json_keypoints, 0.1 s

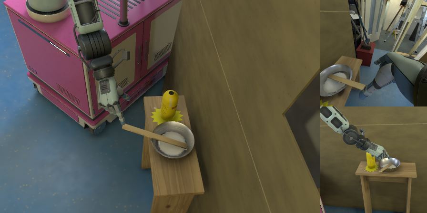R 508 602 720, -28 43 -86, 84 54 0, 57, tips 13 -8 104, 12 86 105, 5 36 62, -8 33 55, -18 32 50. Camera 939 993 1496, -52 -32 -79, -62 78 9
{"arm": {"points": [540.7, 551.1, 822.9, 475.3, 581.4, 719.6, 539.8, 623.1, 719.5], "thumb": [12.8, -8.4, 103.9], "index": [12.4, 85.6, 104.9], "middle": [5.2, 36.4, 62.3], "ring": [-8.4, 33.4, 55.3], "little": [-17.9, 32.5, 50.2]}}

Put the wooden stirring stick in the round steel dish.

{"done": true}
